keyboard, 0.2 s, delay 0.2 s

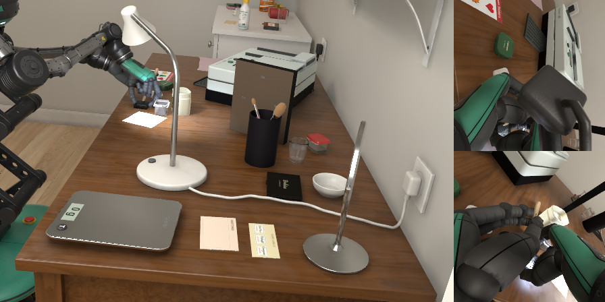R -213 514 1480, 0 100 -4, 100 0 -7, 37, tips 15 20 124, 24 72 125, 7 72 125, -10 40 63, -21 39 57. L -193 443 1531, 86 5 -51, -41 -55 -73, 0, tips 14 -42 124, 23 -54 125, 6 -53 125, -11 -43 56, -22 -42 51. Base. Camera 529, 4 41 91, 100 -9 0

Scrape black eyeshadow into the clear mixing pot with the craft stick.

R> x15 ring 0 1 -2 little -1 0 -2
